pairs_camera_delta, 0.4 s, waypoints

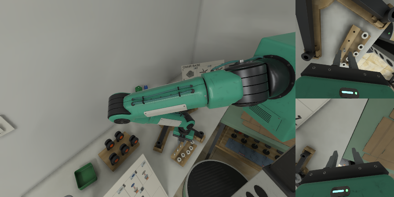R 631 -46 1058, 6 76 65, 98 7 -17, 47. L 211 275 852, 5 76 64, 91 22 -34, 23. Base. Camera 852, -5 -76 -65

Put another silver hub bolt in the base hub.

R: position x=+0 y=+0 z=+0 rotation rx=+0.0 ry=+0.0 rz=+0.0 | L: position x=+0 y=+15 z=+14 | base forward=+0 left=+0 turn_left=+0.0
